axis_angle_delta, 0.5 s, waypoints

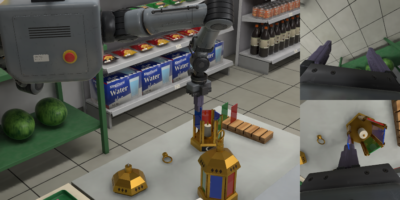R 138 -539 195, 0 0 -100, 42 -91 0, 2. L 535 -2 199, 0 0 -100, 0 100 0, 94. Base. Camera -1435 -239 998, 90 -5 -43, -7 -100 -3

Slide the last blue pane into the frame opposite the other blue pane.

right position: 0.0 0.0 -5.9; rotation: -0.57 -0.81 -0.14 0.1; gripper: 0.0
left position: 0.0 0.0 0.0
base: 0.0 0.0 0.0
